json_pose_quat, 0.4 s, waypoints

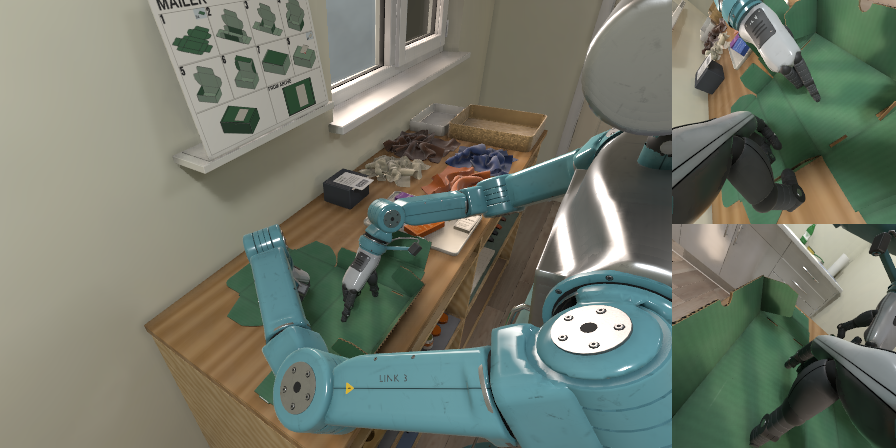R 469 -17 14, 1 1 -100, 19 98 1, 64, tips 15 -8 124, 14 98 126, 6 44 66. L 565 115 58, 8 31 -95, -16 94 29, 20, tips 17 -24 103, 16 -75 108, 6 -44 74. Base. Camera 129 499 686, 49 -65 -58, -82 -57 -6
{"right": {"position": [0.469, -0.017, 0.014], "rotation": [0.004, 0.096, 0.995, 0.005], "gripper": 0.064, "thumb": [0.015, -0.008, 0.124], "index": [0.014, 0.098, 0.126], "middle": [0.006, 0.044, 0.066]}, "left": {"position": [0.565, 0.115, 0.058], "rotation": [0.052, -0.073, 0.984, 0.151], "gripper": 0.020, "thumb": [0.017, -0.024, 0.103], "index": [0.016, -0.075, 0.108], "middle": [0.006, -0.044, 0.074]}, "base": [0.000, 0.000, 0.000]}

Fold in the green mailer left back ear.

{"right": {"position": [0.468, -0.021, -0.001], "rotation": [-0.001, 0.094, 0.996, 0.001], "gripper": 0.049, "thumb": [0.015, 0.000, 0.126], "index": [0.015, 0.093, 0.127], "middle": [0.006, 0.045, 0.065]}, "left": {"position": [0.566, 0.073, 0.043], "rotation": [0.045, -0.074, 0.985, 0.151], "gripper": 0.023, "thumb": [0.018, -0.021, 0.105], "index": [0.016, -0.075, 0.107], "middle": [0.006, -0.044, 0.075]}, "base": [0.000, 0.000, 0.001]}
